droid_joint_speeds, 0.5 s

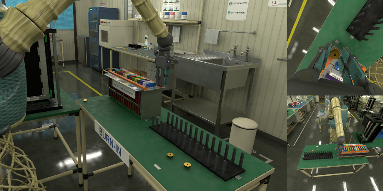R joints 135 4 0 89 -3 -45 81, 834 -263 215, 0 0 -100, -99 -15 0, 32. Torso joints 671. Base. Camera -84 -1080 538, 65 69 -32, 73 -68 4

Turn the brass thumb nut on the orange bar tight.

[0.00, 0.00, 0.00, 0.00, 0.00, 0.00, 0.00, 1.00, 0.000, 0.000, 0.000, 0.000]
